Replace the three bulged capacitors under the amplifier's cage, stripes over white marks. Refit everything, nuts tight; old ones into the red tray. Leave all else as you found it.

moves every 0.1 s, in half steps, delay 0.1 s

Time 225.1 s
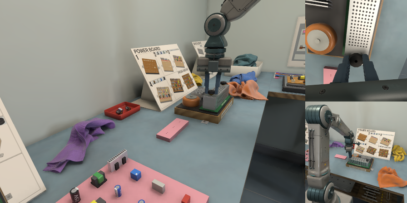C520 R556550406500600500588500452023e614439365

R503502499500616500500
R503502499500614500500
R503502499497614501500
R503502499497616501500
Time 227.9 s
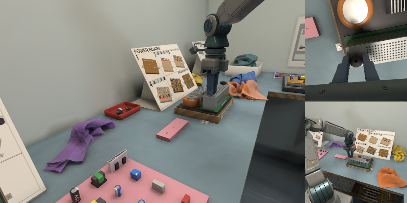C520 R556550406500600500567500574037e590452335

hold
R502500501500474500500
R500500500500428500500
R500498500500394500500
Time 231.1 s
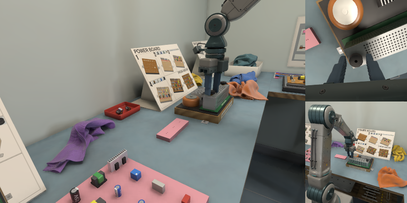C520 R556550406500600500578500562037e617439370

R500500500500464500500
R500500500500466500500e508502514
R502500501500466500500e520504536
R501500503500468500500e532508555
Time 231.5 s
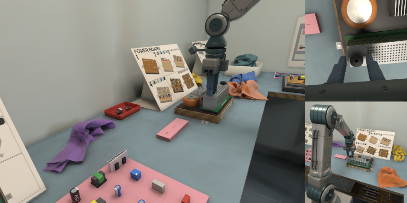C520 R556550406500600500558500582037e618439372

R499498502500478500500
Re512504519
R498500496
hold
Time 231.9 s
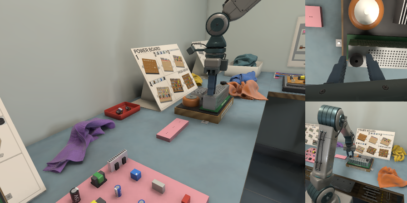C520 R556550406500600500547500588037e622440379

R500500500499500502479
hold
hold
hold
R500500500500502500500
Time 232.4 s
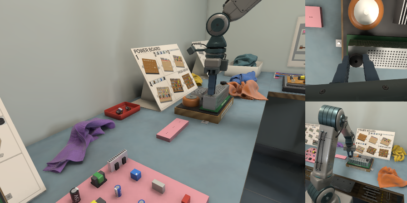C520 R556550407500600500547500588024e623441380

R500500500500538500500
R500500500500586500500
R501500498498612499500
R501500498498616499500
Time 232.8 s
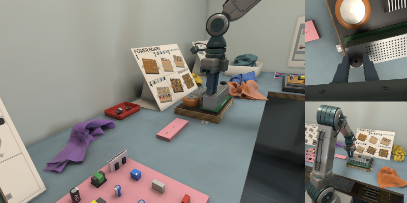C520 R556550407500600500578500562024e622440378

R501500498498618499500
R500500500500618500500
R500500500500618500500
R501500498500618500500
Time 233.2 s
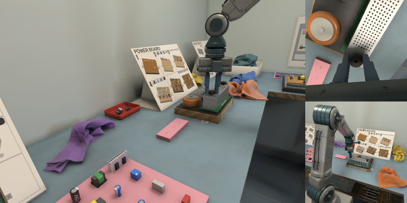C520 R556550407500600500598500481024e620440375

R501500498500618500500
R501500498499618502500
R501500498499616502500
R503500499500616500500
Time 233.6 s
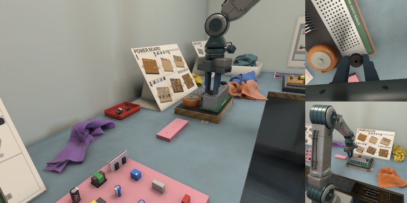C520 R556550407500600500548500412024e618439371

R503500499498618499500
R503500499498618499500
R501500498498618499500
R501500498498618499500
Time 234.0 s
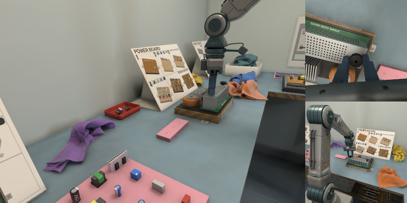C520 R556550407500600500465500406024e616439368

R501500498498618499500
R501500498499618502500
R501500498499618502500
R501500498499618502500
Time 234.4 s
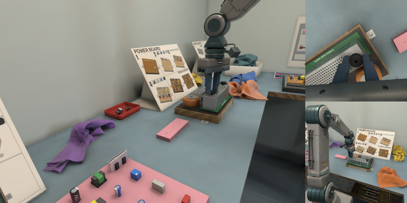C520 R556550407500600500406500467024e614440365

R501500498498616499500
R501500498498616499500
R501500498500618500500
R501500498500618500500
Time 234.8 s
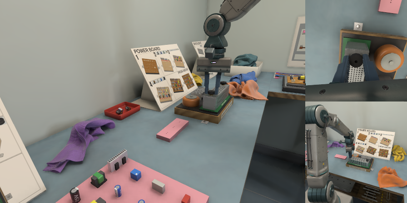C520 R556550407500600500414500551024e612440362

R501500498500618500500
R501500498500618500500
R501500498499618502500
R501500498499618502500e482504475
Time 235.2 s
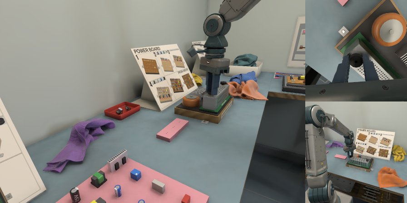C520 R556550407500600500484500599024e609440358

R501500498500616500500
R503500499499614497490e472512464
R503500499498578499500
R501500498500532500500
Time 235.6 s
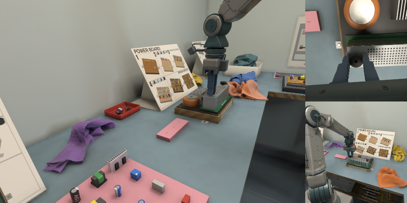C520 R556550407500600500562500579024e605442352

hold
hold
hold
hold
R501500498500500500515
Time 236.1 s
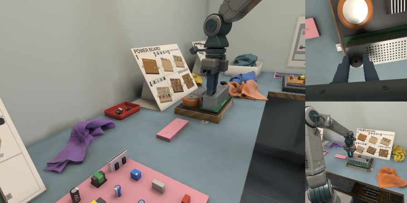C520 R556550407500600500567500574024e604442351

R501500498500500500513
hold
hold
R501500503500480500500
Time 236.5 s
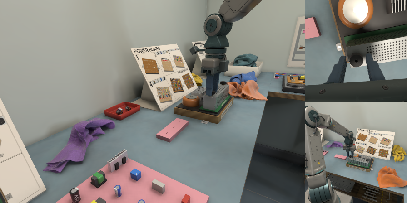C520 R556550406499600500567500574037e604442351

R502500501501436498500
R500500500501400498500
R500500500500384500500
R499500502500382500500
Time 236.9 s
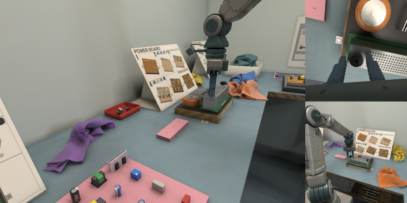C520 R556550406500600500521500598037e606442353

R500498500500382500500
R500500500500384500500
R500500500500384500500
R500500500500382500500
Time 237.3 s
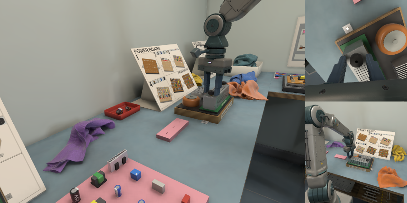C520 R556550406500600500439500579037e609440358

R500500500500382500500
R502500501500382500500
R500500500500382500500
R500500500500382500500
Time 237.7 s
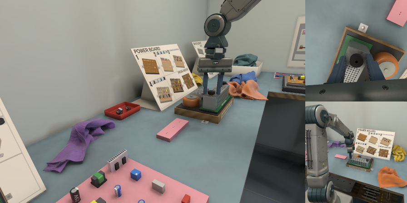C520 R556550407500600500400500504037e612440362

R500500500500384500500
R500500500500384500500
R500498500500382500500
R500498500500382500500
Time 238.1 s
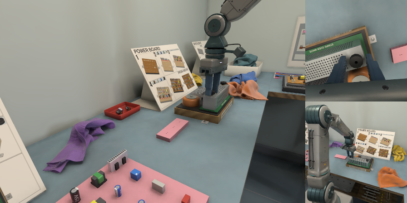C520 R556551406500600500432500426037e614440366

R500500500500382500500
R500500500502384501500
R500500500502384501500
R500500500500382500500
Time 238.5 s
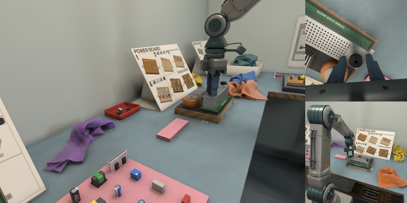C520 R556550406500600500512500401037e616439369

R502502501501382498500
R500500500500382500500
R500500500500382500500e506500509
R500500500502384501500
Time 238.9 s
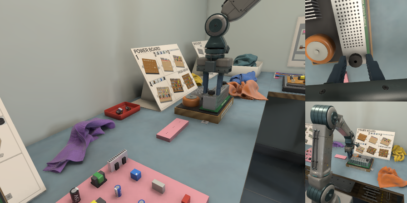C520 R556550406500600500584500446037e618440372

R500500500502384501500
R502498501500382500500
R500500500500382500500
R498500499500386500500
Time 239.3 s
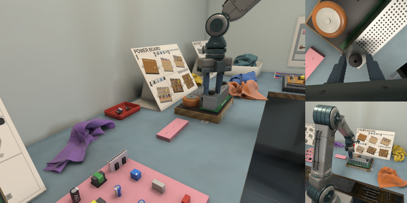C520 R556550406500600500596500529037e620440375

R500500500500390500500
R500500500500402500500
R500500500500440500500
R500500500500478500500
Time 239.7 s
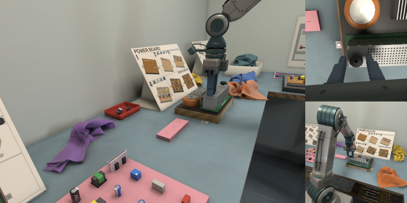C520 R556551406500600500550500587037e622440378

hold
hold
R500500500500502500479
hold
hold
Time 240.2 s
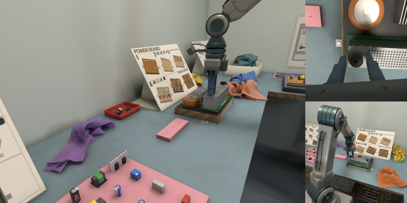C520 R556551406500600500547500588026e622441379

R500500500
R500500500500508500500
R500500500500548500500
R500500500500592500500
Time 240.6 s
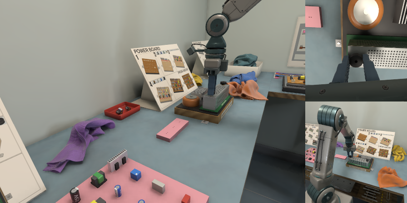C520 R556551406500600500549500587025e622440379

R500500500500612500500
R500500500500616500500
R500500500500618500500
R500500500500618500500
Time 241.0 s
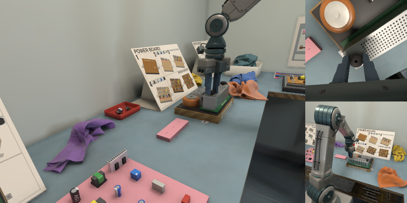C520 R556551406500600500595500530025e620440375

R500500500499618502500
R502500501499618502500
R502500501500618500500
R503500499500618500500
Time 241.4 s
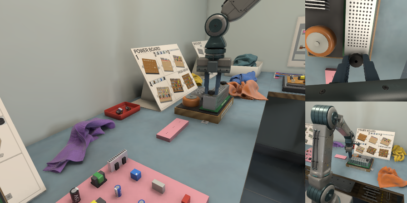C520 R556551406500600500584500446025e618440372

R503500499500618500500
R503500499500616500500
R503500499500616500500
R503500499498618499500
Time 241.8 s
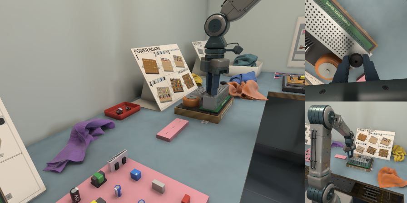C520 R556551407500600500514500401025e616439369

R503500499498618499500
R503500499500618500500
R501500498499618502500
R501500498497618501500
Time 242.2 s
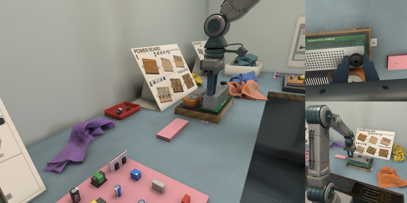C520 R556551407500600501433501426025e614440366

R501500498497618501500
R501500498500616500500
R501500498500616500500
R501500498499618502500
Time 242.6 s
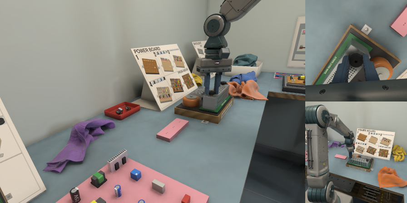C520 R556551407500600500400500503025e612440363

R501500498499618502500
R501500498500618500500
R501500498500618500500
R501500498500618500500
